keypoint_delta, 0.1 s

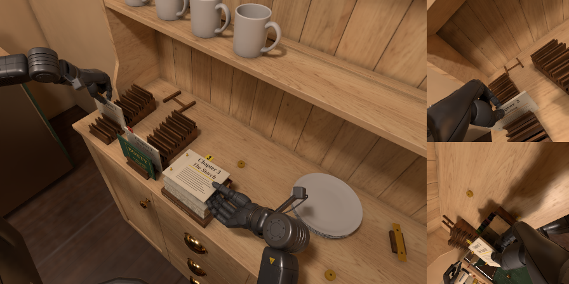R 29 602 364, -74 -6 67, 4 99 14, 1, tips 15 38 125, 21 54 126, 5 53 124, -12 50 122, -28 50 109. L -338 594 689, 5 100 7, -60 9 -80, 0, tips 15 -40 124, 17 -54 126, 6 -44 71, -10 -40 63, -21 -39 57. Base. Camera 726, 2 76 65, 100 -3 0

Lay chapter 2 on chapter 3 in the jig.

R499494500500515502500507500t500515495i500490496m500499500r500498499 L499486500501500500501500500t502486495i502514494m500500497r500500498l501499498 B500500500
